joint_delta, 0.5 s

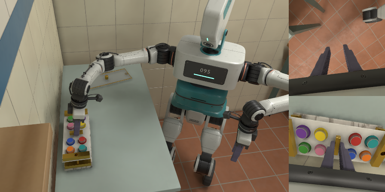R joints 87 56 -72 67 73 -99 68, 556 -491 87, 9 -15 -99, 86 50 0, 14. L joints 118 44 -110 103 -71 86 -37, 450 210 113, 0 0 -100, -100 3 0, 38. Torso joints 277. Base. Camera 1256 33 1014, -73 -22 -64, -32 94 5

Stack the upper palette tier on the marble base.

R491502500504499508503486 L500500500501500500500500 B500500500
